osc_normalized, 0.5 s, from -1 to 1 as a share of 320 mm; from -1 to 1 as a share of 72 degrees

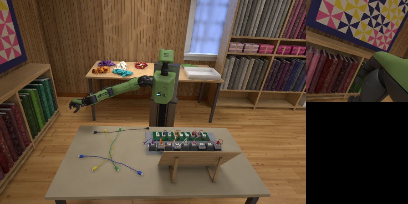R 411 -668 1005, 8 -47 -88, -29 -86 43, 18, tips 15 24 124, 15 70 126, 7 43 74, -10 40 66. Base. Camera 1532 186 1801, -87 -16 -47, -21 98 6

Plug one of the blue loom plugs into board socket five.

[0.000, 0.002, 0.000, 0.000, 0.000, 0.000, 0.62, 0.000, 0.000, 0.000, 0.000, 0.000, 0.000, 0.000, 0.000, 0.000, 0.000, 0.000, 0.000, 0.014, 0.000, 0.002]
